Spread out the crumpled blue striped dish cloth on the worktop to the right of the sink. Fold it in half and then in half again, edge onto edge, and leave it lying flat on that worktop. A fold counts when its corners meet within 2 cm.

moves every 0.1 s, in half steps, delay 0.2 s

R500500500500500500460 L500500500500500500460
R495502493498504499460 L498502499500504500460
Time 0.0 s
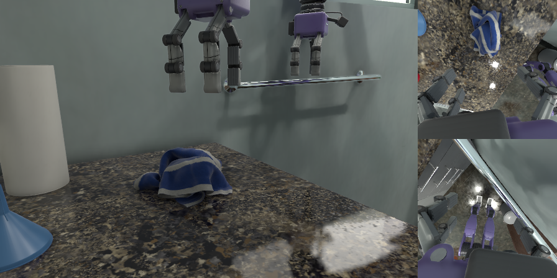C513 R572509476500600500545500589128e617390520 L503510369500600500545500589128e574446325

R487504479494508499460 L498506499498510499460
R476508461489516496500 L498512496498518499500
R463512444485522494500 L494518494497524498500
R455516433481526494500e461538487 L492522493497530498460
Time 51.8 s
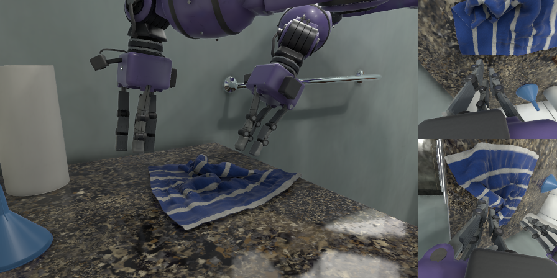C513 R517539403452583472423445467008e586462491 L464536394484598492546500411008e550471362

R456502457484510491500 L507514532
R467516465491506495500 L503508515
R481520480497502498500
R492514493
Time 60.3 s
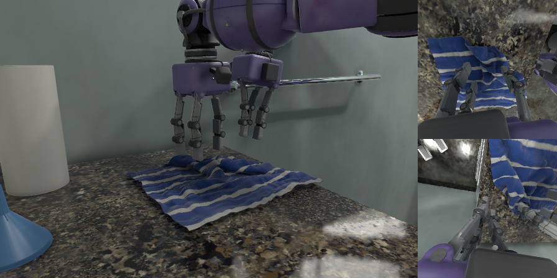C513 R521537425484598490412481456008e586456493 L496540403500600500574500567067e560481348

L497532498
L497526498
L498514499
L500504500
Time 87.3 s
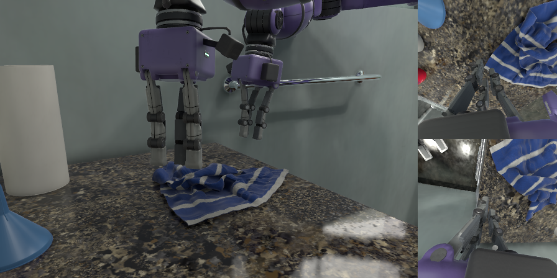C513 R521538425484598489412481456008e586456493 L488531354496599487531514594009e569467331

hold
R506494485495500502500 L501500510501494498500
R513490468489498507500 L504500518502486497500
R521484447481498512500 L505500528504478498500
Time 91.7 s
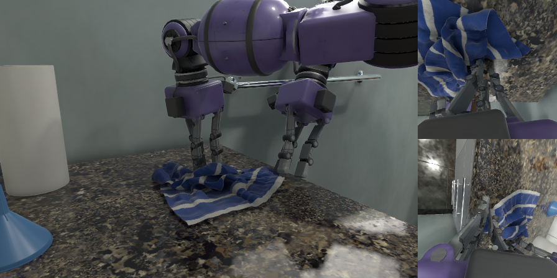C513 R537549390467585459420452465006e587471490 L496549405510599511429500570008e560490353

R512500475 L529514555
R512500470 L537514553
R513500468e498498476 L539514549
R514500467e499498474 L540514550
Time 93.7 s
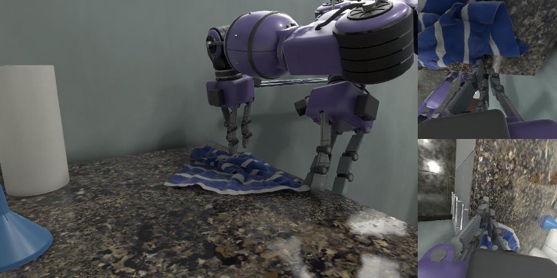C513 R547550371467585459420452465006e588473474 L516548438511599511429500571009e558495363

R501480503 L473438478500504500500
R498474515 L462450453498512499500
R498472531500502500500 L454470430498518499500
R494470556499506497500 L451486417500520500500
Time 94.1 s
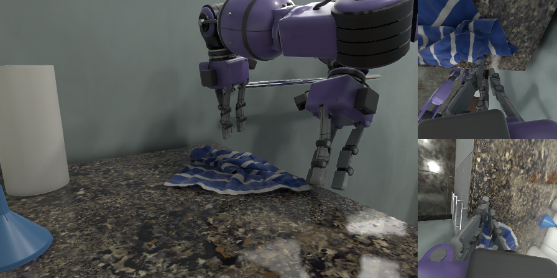C513 R547546371467585459420452465007e587471475 L511536434511599511431500572009e556489362

R488470574501512494500 L453494413500522500500
R479478573503522490500 L453500413499524502500
R476490562505530487500 L453500413499524502500
R476498551504532484500e499486511 L453502413499522502500
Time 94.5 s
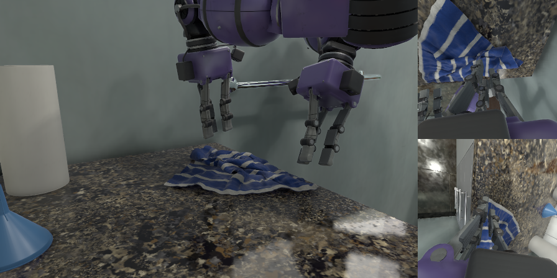C513 R544540385466586462416454470008e586467486 L501533416513599509443500582009e556483356

R474502545504532484500 L453504416499520502500
R474502545506532485500 L456518424497516501500
R474502545506534485500 L461532439497510501500
R474500545506534485500 L472534461
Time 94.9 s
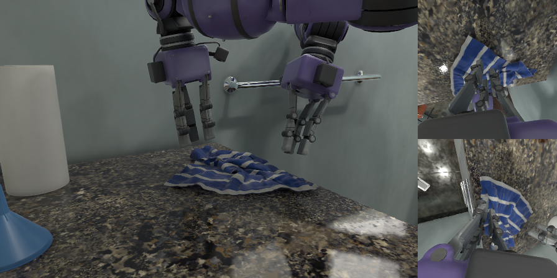C513 R539539396469591473407465491008e586464490 L490534397513599507457499591009e556478352

R475500544504532484500 L482528478499502502500
R475500544504532484500 L492516491
R477502544506532485500
R475500544505532487500
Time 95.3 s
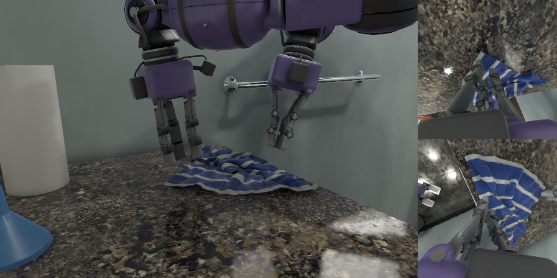C513 R533539406474595483404476514008e586463490 L485540389514599506461500592009e555478354

R475500544505532487500
R475502544506532485500
R475502544506532485500
R475500544505534487500
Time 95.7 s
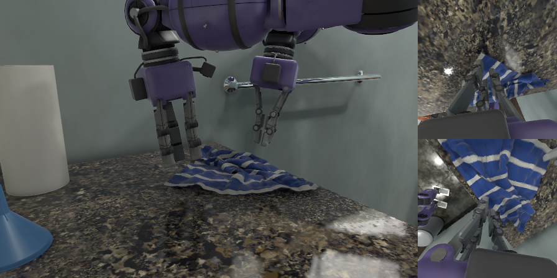C513 R528539414481598492407485534008e586463489 L485540389513599506461500592009e555479355

R475500544505534487500
R474500545506532485500
R475500544506532485500
R477500540505530487500
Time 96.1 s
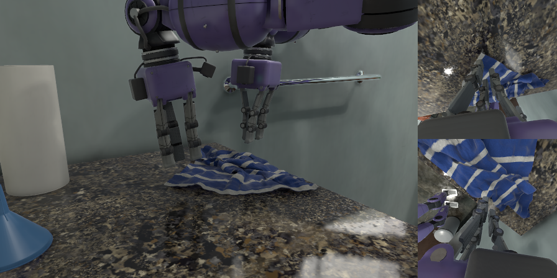C513 R522539425493600500419494559008e586464485 L485540389513599506461500592009e555479355

R479500537504528489500
R483500530503522490500
R490500517503514495500
R496500507
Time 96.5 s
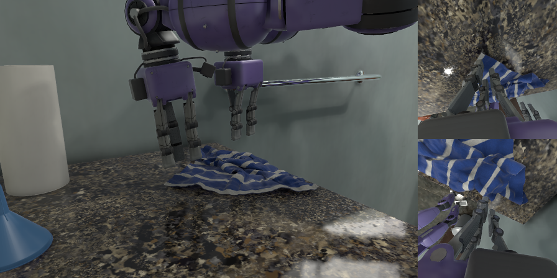C513 R517539434504600504434500575008e586464477 L485540389513599506461500592009e555479355

hold
R499502502500500500500
hold
hold
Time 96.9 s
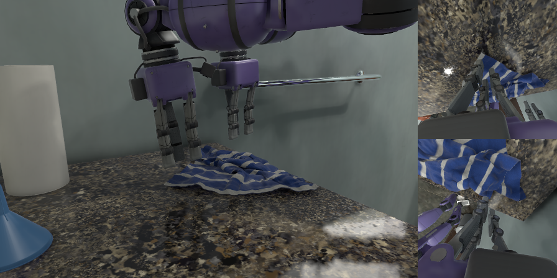C513 R517539436505600505437500578008e586464473 L485540389513599506461500592009e555479355

R501510498502500504500
R502520501506500510500e498502524 L500502500
R503532502508500514500e497504533 L502516504
R505538503510500515500 L504532505
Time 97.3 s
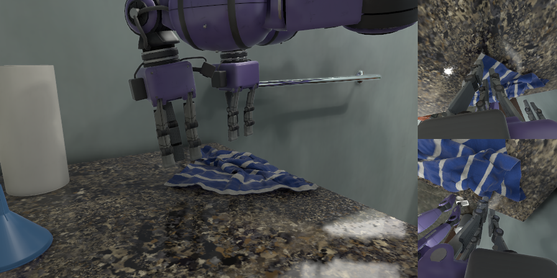C513 R517541436503600506437498578008e586465474 L485540389513599506461500592009e555479355

R504538500507498511500 L504540505
R500528500503498506500 L502536504
R500524500501500503500 L502534504
R502522501 L501528498
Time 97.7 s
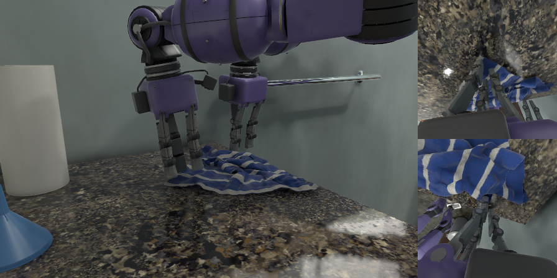C513 R517548436494599512437487577008e586467479 L485547390513599506461500592009e556482355

R502516501 L499514486499494502500
L500514472500486500500
L497512452501480498500e510494474
L497510441501476498500
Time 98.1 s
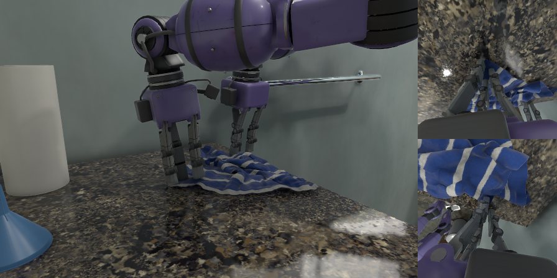C513 R518550435492599511437487577007e586468479 L486550388512599505458500591007e557483355

L497506436501472498497
L499506437501470498500
L497506436499472497508
L498506435499472497500
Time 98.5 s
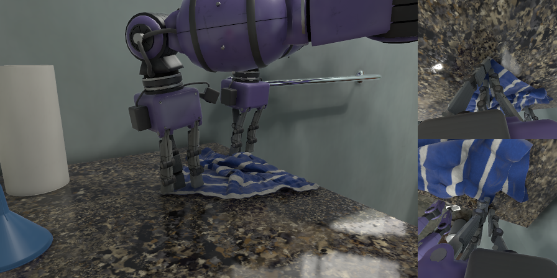C513 R518550435492599510437487577007e586468479 L486551378511599508444499583006e559482349

L500506436498472499500
L500506436500472500500
L500504436500472500500
L501506441499472497500
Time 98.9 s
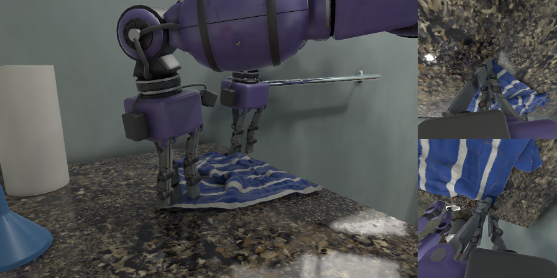C513 R518551436492599511437487577006e586469479 L486551363509599510426500567004e562481344

L502506453499478497500
L501506466498484499500
L500506479
hold
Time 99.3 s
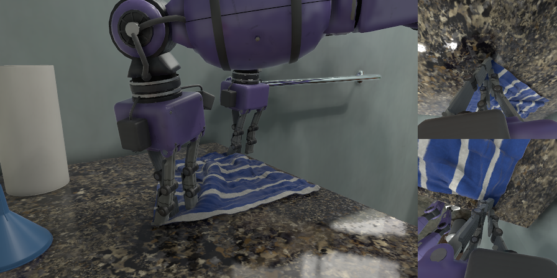C513 R518551436492599511437487577005e586469479 L486551353507599512416500554004e565480340

hold
hold
hold
L502498504
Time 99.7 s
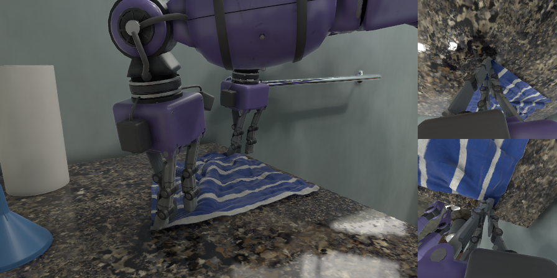C513 R518551436492599511437486577005e586469479 L486551350507599512414500551004e565479339

L504490509
L501480510
L499472511
L495458518
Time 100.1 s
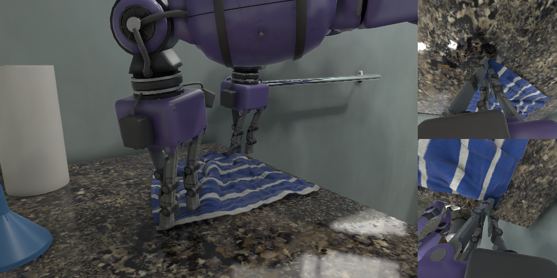C513 R518551436493599512437486577005e586469479 L487549351507599511414500551006e566479338

L491450532500502500500
L482450552498508503500
L474458570494516506500
L468474581491522508500e470490536
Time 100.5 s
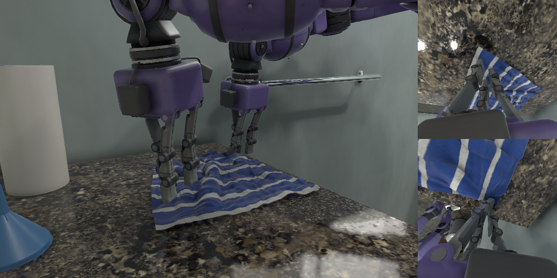C513 R518551436493599512437486577005e586469479 L485539357507599511415500553007e565476338

L466492584489528512500
L464500583488530514500
L464498581488528514500
L465498582489528512500
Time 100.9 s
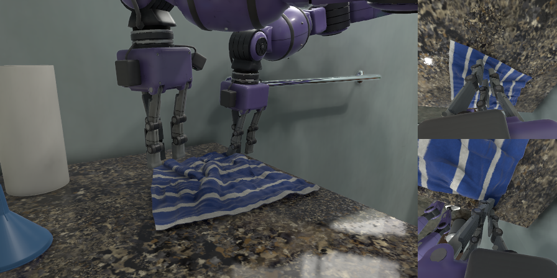C513 R518551436493599512437486577005e586469479 L478535374500600503426498567007e559474345

L464500583489530512500
L464502583489530515500
L466506584490526513500
L471518580492520509500
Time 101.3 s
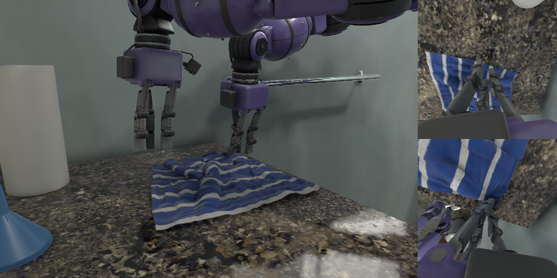C513 R517551436493599512437486577005e586469479 L470534393490599495443499582007e553475357

L477530572494512506500
L486532549
L492524530
L496512511
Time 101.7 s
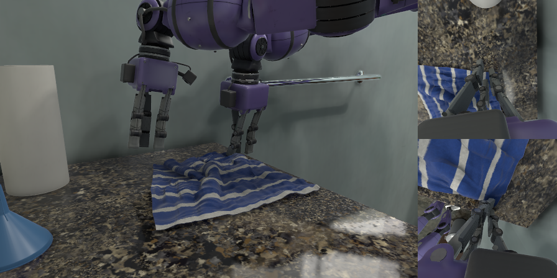C513 R517551436493599512437486577005e586469479 L465538409484598491454500589007e548478371

L498504503
hold
hold
L496516500
L492532498
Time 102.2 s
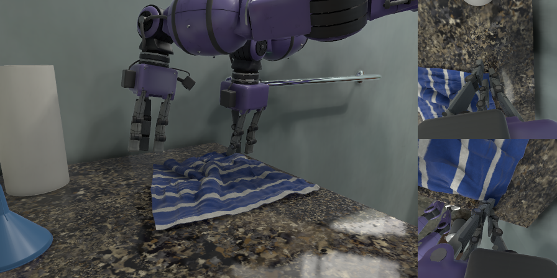C513 R517551436492599512437486577005e586469479 L464541412483598491454500589007e548479375

L492538498
L494534499
L497530501
L498526499
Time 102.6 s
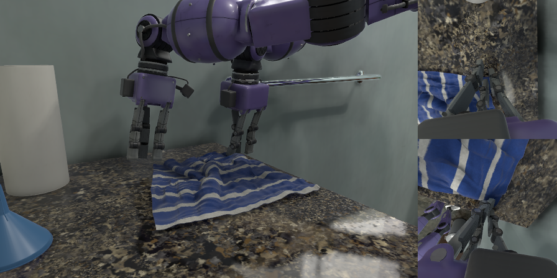C513 R517551436492599512437486577005e586469479 L463545411483598491454500589007e548481378

R502506508498502499500 L489514496500496504500
R508506514496506495500 L476512489500492509500
R510506519494508494500 L463512484500488512500
R510506519496506495500 L456512480502484513500
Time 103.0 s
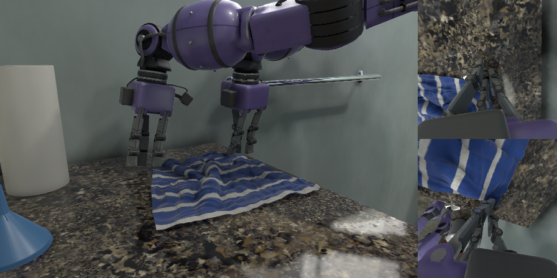C513 R518551436492599511438487577005e586469480 L462549411483598491453499588007e548482380

R510508519497506494500 L455510479501484514500
R509508517497506494500 L457510478500484516500
R507508513498504495500 L460510482499486513500
L468512487499490511500
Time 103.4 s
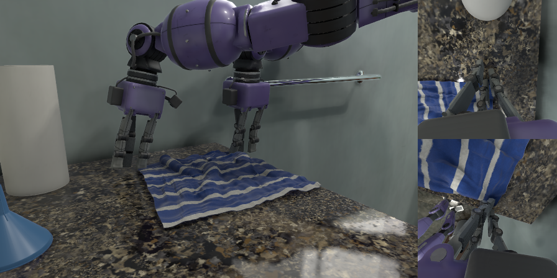C513 R520551439494600507441491580005e587469486 L454549407476597491444494583007e547480384

L480512491498494508500
hold
hold
hold
